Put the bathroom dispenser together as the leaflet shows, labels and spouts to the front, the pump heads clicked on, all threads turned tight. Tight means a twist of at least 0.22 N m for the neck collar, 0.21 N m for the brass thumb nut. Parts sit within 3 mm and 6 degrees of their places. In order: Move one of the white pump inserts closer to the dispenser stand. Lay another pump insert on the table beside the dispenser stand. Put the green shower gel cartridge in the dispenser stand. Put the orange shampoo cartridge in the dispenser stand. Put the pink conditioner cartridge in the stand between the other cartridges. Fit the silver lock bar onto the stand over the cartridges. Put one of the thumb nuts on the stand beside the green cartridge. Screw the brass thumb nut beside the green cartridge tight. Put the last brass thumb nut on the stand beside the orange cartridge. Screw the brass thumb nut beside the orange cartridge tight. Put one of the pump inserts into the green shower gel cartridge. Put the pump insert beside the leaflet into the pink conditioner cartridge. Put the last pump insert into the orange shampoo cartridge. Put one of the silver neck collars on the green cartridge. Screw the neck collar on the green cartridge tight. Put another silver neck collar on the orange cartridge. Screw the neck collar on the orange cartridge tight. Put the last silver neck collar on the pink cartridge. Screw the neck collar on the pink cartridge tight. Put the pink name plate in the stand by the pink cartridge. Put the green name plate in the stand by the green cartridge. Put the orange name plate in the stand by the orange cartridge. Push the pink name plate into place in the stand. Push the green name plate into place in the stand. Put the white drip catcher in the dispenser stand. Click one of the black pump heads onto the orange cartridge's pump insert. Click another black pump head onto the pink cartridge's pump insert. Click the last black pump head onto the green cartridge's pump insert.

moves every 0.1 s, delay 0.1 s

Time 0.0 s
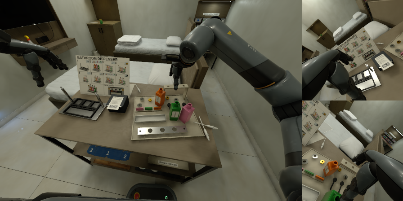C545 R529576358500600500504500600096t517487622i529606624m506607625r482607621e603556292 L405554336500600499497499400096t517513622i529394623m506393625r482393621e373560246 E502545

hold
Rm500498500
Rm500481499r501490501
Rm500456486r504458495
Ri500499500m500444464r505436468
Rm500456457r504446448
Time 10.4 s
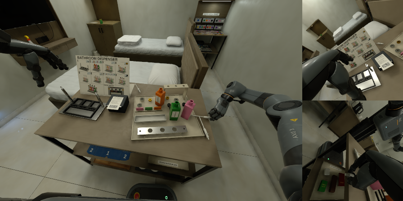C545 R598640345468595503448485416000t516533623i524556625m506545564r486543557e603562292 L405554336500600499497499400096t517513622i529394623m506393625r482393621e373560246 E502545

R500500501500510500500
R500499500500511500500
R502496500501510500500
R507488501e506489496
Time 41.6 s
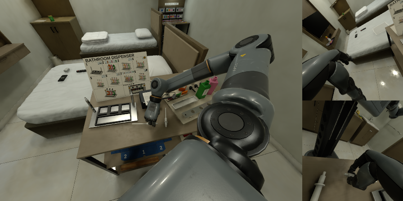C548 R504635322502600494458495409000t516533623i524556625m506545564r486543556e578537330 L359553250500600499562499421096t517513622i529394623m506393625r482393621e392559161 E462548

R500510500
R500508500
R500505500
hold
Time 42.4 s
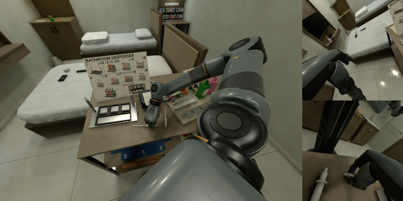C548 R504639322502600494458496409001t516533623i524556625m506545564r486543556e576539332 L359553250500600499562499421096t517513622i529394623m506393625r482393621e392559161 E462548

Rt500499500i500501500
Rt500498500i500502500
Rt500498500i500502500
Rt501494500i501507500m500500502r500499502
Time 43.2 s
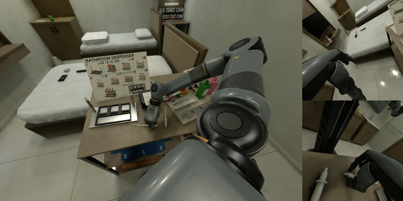C548 R504639322502600494458496409012t517526624i525565625m506544569r487541561e576539332 L359553250500600499562499421096t517513622i529394623m506393625r482393621e392559161 E462548

R501500501r500500504
Rm500500503
R501500501
R500499501m500500501e497496501
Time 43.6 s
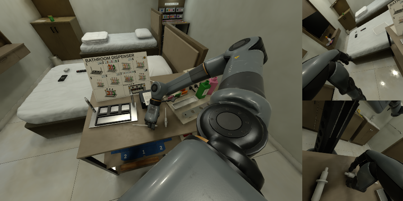C548 R504639322502600494458496409011t517527624i525566625m506544574r487540566e576539332 L359553250500600499562499421096t517513622i529394623m506393625r482393621e392559161 E462548

R500495501e500495499
R500490500
R500489500
R500490500
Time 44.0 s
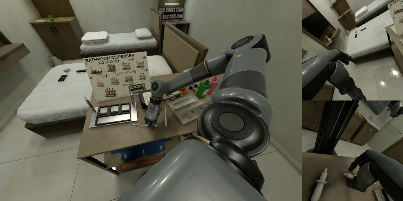C548 R504636323502600494458496409011t517527624i525566625m506544575r487540566e576538331 L359553250500600499562499421096t517513622i529394623m506393625r482393621e392559161 E462548

R501494499
hold
R500500500
hold
hold
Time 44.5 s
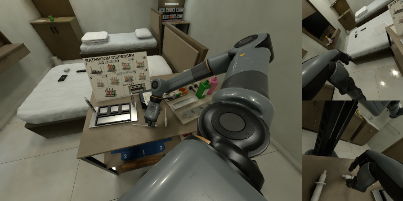C548 R504634323502600494458496409011t517527624i525566625m506544575r487540566e577537330 L359553250500600499562499421096t517513622i529394623m506393625r482393621e392559161 E462548

Rt500496501i501506501m500500504
Rt499484502i502519502m500504522
Rt500470501i503532500m500526542
Rt500466497i503533497m500549543
Rt501474496i502523496m500558528
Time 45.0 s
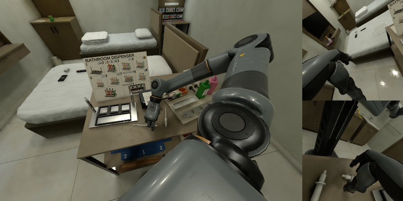C548 R504634323502600494458496409049t516507626i527590627m506555607r487540566e577537330 L359553250500600499562499421096t517513622i529394623m506393625r482393621e392559161 E462548

Rm500538509
Rm500521501
hold
hold
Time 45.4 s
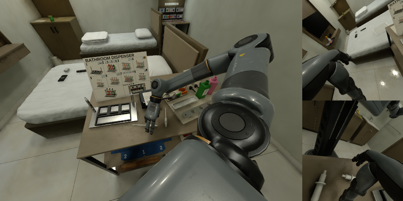C548 R504634323502600494458496409096t517488622i529606623m506604625r487540566e577537330 L359553250500600499562499421096t517513622i529394623m506393625r482393621e392559161 E462548

hold
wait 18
R506492504500501500500t500509502i500498501m500498500 L495504510502506498500
R513484509501503500500t500514502i499492502m500492500 L490508521503513495500
R524481516501506500500t499517501i499489501m500488500 L486512530505520493500
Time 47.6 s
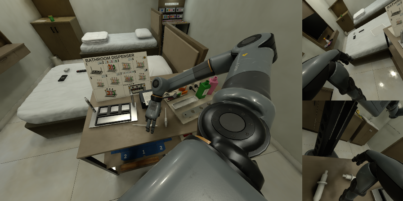C548 R506632324502600494457496410096t517491623i529605624m506606625r487540566e579536329 L357554253503600501556499417096t517513622i529394623m506393625r482393621e391558161 E462548

R534480523500509500500t499512500i499489500m500488500 L483515536506525491500
R539480527500510500500t500510500i499490500m500488500 L480516539507526490500e483499532
R541480529500511499500t500512500i499489500m500488500 L479516540508526491500e479512547
R541479529501511499500t500511500i499488500m500488500 L479518542507526491500e480520560
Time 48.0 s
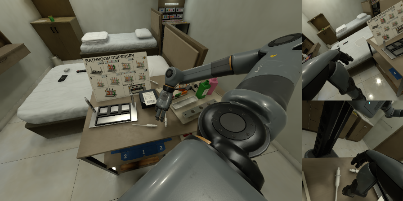C548 R521623334501600495445497417067t517507624i528591625m506591625r487540566e590533318 L350561269518598505523501403096t517513622i529394623m506393625r482393621e386555171 E462548

R541478528501510500500i499489500m500488500 L480517541507525491500
R541478528500510500500i499490500m500493500 L486514534506521493500
R542479528500511499500t500502500i500495500m500495500 L491510525504515495500
R542478528501511499500t500502500i500496500m500496500e508500485 L496504513502508498500
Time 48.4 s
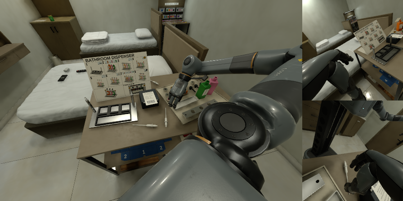C548 R539613347500600496432497427045t517516624i526577625m506578625r487540566e598531306 L343568284533594506489510401096t517513622i529394623m506393625r482393621e379561198 E462548

R541477527501510499500t500503499m500497499e506502489 L499501503
R541479527501510499500t500501500m500498500e503501494
R542481528501511499500e501500498
R542485530500511500500
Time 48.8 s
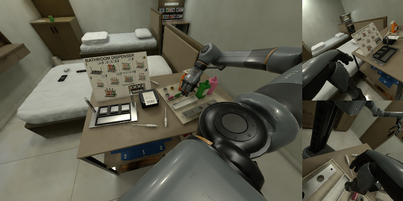C548 R558604360501600497421499439040t517519623i526575625m506575624r487540566e600531302 L343568287534594505485511402096t517513622i529394623m506393625r482393621e379560205 E462548

R543489531500511500500
R544492531501510499500
R544494530501510499500
R542497529501510499500
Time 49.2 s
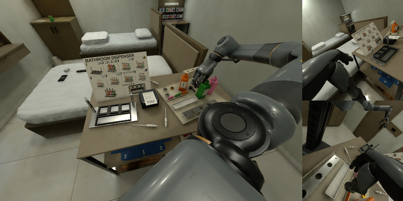C548 R577599373500600498412499453040t517518624i526575625m506575625r487540566e598531305 L343569287534594505485511402096t517513622i529394623m506393625r482393621e379561204 E462548

R539499527501509499500
R530499522501507499500
R521500515501505499500
R511501508501503499500
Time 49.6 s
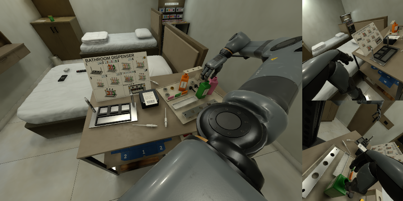C548 R592598384500600498407499465040t517518624i526575625m506575625r487540566e592534315 L343569286534594505485511402096t517513622i529394623m506393625r482393621e379561204 E462548

hold
hold
hold
hold
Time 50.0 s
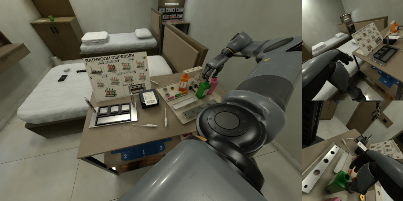C548 R594598385501600499406500466040t517518624i526575625m506575625r487540566e591535317 L343569287534594505485511402096t517513622i529394623m506393625r482393621e379561204 E462548

R500507500
R500513499
R500515500499500499500
R500514500
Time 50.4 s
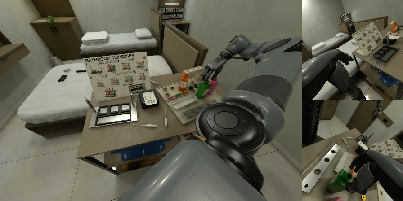C548 R594602385501600499406500466040t517518624i526575625m506575625r487540566e591535317 L343569287534594505485511402096t517513622i529394623m506393625r482393621e379561204 E462548

R499512500
R499509500
R500506499
hold
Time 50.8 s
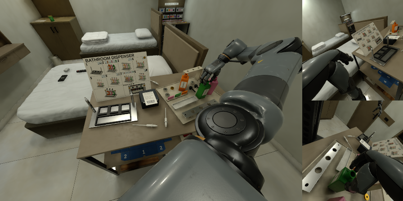C548 R594607385502600498406501466040t517518624i526575625m506575625r487540566e590536319 L343569287534594505485511402096t517513622i529394623m506393625r482393621e379561204 E462548

hold
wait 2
Rt500502500i500496500m500497500
Rt500505500i499494500m500495500
Rm500495500
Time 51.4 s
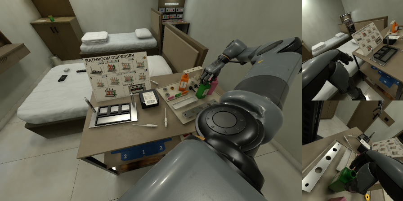C548 R594607385502600498406501466038t517519624i526573625m506574625r487540566e590536319 L343569287534594505485511402096t517513622i529394623m506393625r482393621e379561204 E462548

Rt500505500i499494500m500495500
Rt500504500i499494500m500495500
Rt500504500i499494500m500495500
Rt500504500i499494500m500495500
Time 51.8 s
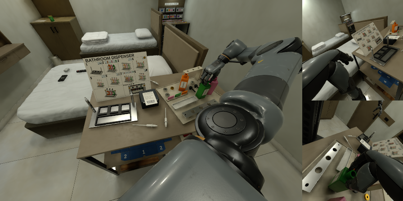C548 R594607385502600498406501466025t517524624i525566625m506567625r487540566e590536319 L343569287534594505485511402096t517513622i529394623m506393625r482393621e379561204 E462548

Rt500505500i500499500m500495500
Rt500505500m500494500
Rt500499500i500501499m500494500
Rt500501499i500496499m500499499
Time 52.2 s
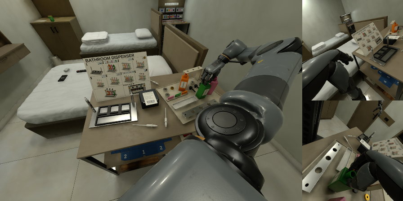C548 R594607385502600498406501466018t517528624i525565625m506562625r487540566e590536319 L343569287534594505485511402096t517513622i529394623m506393625r482393621e379561204 E462548

Rt501511497i499491498m500496497r500500499
Rt502521494i499489497m500494496r500500497
Rm500493497
R500498500i499489497r500500497
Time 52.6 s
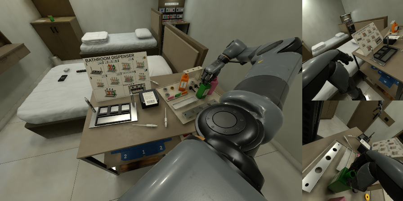C548 R594607385502600498406501466015t516530623i525563625m506560624r487540565e590536319 L343569286534594505485511402096t517513622i529394623m506393625r482393621e379561204 E462548

R499489499i499488496r500500497
R497480498t503519494
R489479492t503521493i499486495m500492497r500500497
R479481485t503522492m500492496r500500497
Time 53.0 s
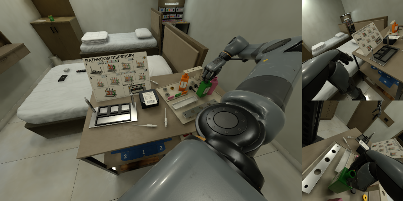C548 R593602384502600498406501466015t516530623i525563625m506559624r487540561e591535317 L343569286534594505485511402096t517513622i529394623m506393625r482393621e379561204 E462548

R467485476500501500500t504525491i499484495m500491496
R458489470500502501500r500501498
R454490468500502501500t504524491
R454490467i499484494r500501499
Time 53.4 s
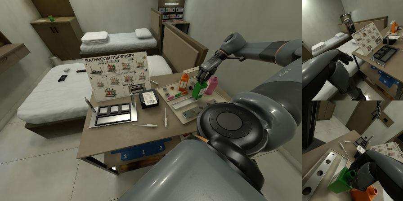C548 R577596374502600499405501468014t516531623i525563625m506559624r487541558e598530304 L343569287534594505485511402096t517513622i529394623m506393625r482393621e379561204 E462548

R453490467500502501500
R453491467r500501499
R453491467499502501500
R453491468
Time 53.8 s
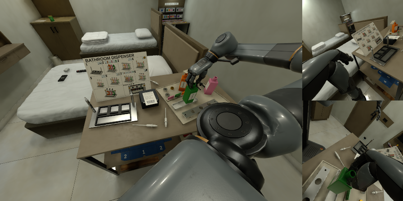C548 R557592359502600499405502470014t516531623i525563625m506559624r487542557e603527291 L343569287534594505485511402096t517513622i529394623m506393625r482393621e379561204 E462548

R451493470499502501500e503501489
R450494472e502502495
R449496474500502501500e499501502
R448498476e497499509
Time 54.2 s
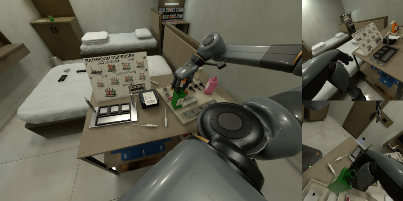C548 R535590346502600499404501473014t516531623i525563625m506559624r487542557e604527286 L343569287534594505485511402096t517513622i529394623m506393625r482393621e379561204 E462548

R446500479499502501500e495500519
R445502483499502501500e492501528
R444503486500502501500e488501534
R443505488e484503541
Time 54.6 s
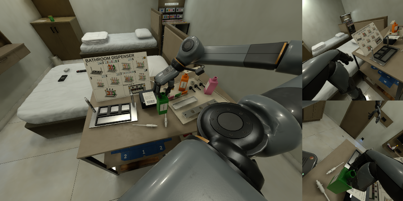C548 R511590338502600499403501475014t516531623i525563625m506559624r487542557e602527293 L343569287534594505485511402096t517513622i529394623m506393625r482393621e379561204 E462548

R443506488500502501500e479506545
R444505489
R444505489500502501500
R443505491
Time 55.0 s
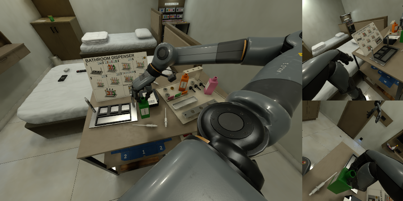C548 R487593332501600499403501478014t516531623i525563625m506559624r487542557e593529312 L343569286534594505485511402096t517513622i529394623m506393625r482393621e379561204 E462548

R444505500500502501500
R447504513500502501500
R460503531500502500500
R473502546500502500500
